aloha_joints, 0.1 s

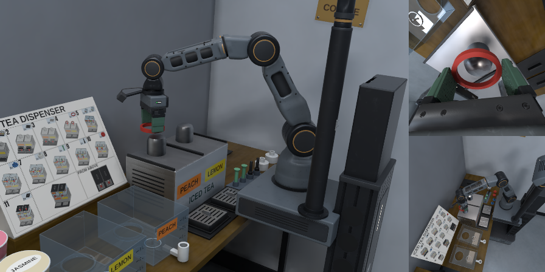R joints -32 23 86 0 71 -28, 474 255 293, 0 0 -100, 86 -50 0, 79. Torso joints 468. Base. Camera -364 1324 733, 48 -81 -33, -85 -53 6
[-0.553, 0.402, 1.500, 0.000, 1.239, -0.490, 0.84, 0.468, 0.000, 0.000, 0.000]

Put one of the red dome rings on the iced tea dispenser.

[-0.542, 0.378, 1.570, 0.000, 1.193, -0.501, 0.74, 0.468, 0.000, 0.000, 0.000]
